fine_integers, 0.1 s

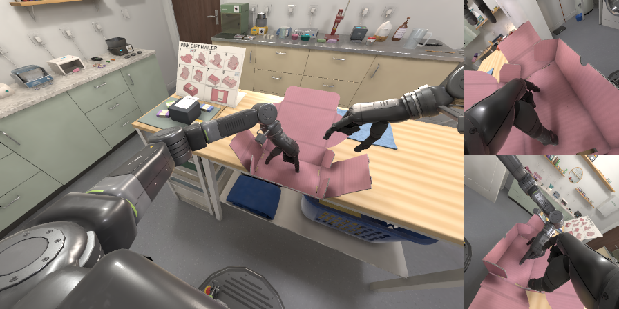R 519 -107 1042, 0 18 -98, 2 98 18, 47, tips 15 5 124, 15 90 126, 6 43 74, -10 40 66, -22 39 60. L 525 25 863, -8 -1 -100, -5 100 -1, 71, tips 15 13 122, 16 -103 125, 6 -43 74, -10 -40 66, -22 -39 59. Base. Head 24 44. Camera 96 33 1355, 61 29 -73, 41 -91 -3
51864,-10661,104172,-360,-31283,-2791,4691,1486,453,12429,1500,8980,12557,630,4309,7405,-994,4015,6602,-2167,3923,5973,52484,2487,86293,821,-30581,138,7137,1519,1326,12206,1560,-10278,12466,634,-4343,7394,-965,-4023,6625,-2158,-3861,5927,0,0,0,4201,7686

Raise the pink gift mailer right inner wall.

56370,-11396,102841,-210,-30409,-1929,3107,1486,1853,12429,1500,7880,12557,627,4310,7415,-999,4014,6605,-2146,3925,5985,52372,2746,85134,805,-30495,3,5615,1395,778,12324,1506,-9112,12695,630,-4357,7404,-966,-4027,6639,-2120,-3918,5894,-1,-9,-1,4200,7685
